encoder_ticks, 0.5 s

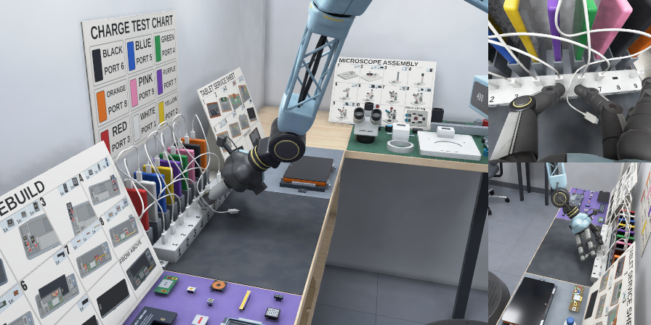R joints -29 63 -26 113 18 -30 115, 807 -19 65, 68 -28 -67, -35 -94 4, 16, tips 0 -21 175, 30 125 157, 0 19 178, -30 125 157. Torso joints 597. Base. Camera 640 1054 574, 7 -93 -36, -100 -8 1
1721,2764,1747,3332,2251,1704,3356,16,0,-21,175,30,125,157,0,19,178,-30,125,157,597,0,0,2048

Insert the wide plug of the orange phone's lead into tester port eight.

1728,2774,1752,3320,2252,1703,3356,17,0,-21,175,30,125,157,0,19,178,-30,125,157,597,0,0,2048
